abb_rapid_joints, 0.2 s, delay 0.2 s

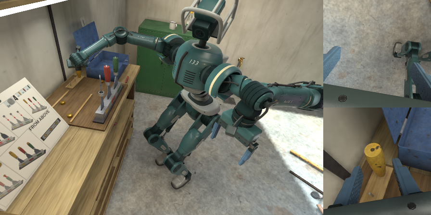R joints 100 42 -127 60 -117 94 120, 538 -551 892, -15 -81 -57, -98 18 1, 48. L joints 26 112 -11 108 114 -99 12, 310 471 1044, 0 0 -100, 0 -100 0, 110. Torso joints 312. Base. Camera 755 639 1481, -50 -61 -61, -82 55 13
T_ROB_R: MoveAbsJ [99.7,41.7,-126.7,60.3,-116.8,94.5,120.0], vmax, fine, tool0;
T_ROB_R: g_MoveTo 47.7;
T_ROB_L: MoveAbsJ [25.9,112.4,-11.1,107.9,114.4,-98.6,12.5], vmax, fine, tool0;
T_ROB_L: g_MoveTo 110.0;
Set_torso [311.8];
Set_base [0.0,0.0,0.0];

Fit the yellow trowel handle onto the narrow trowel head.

T_ROB_R: MoveAbsJ [98.3,42.4,-125.3,59.8,-118.3,93.7,119.6], vmax, fine, tool0;
T_ROB_L: MoveAbsJ [25.9,112.4,-11.0,107.9,114.4,-98.6,12.5], vmax, fine, tool0;
Set_base [-0.1,0.0,0.0];
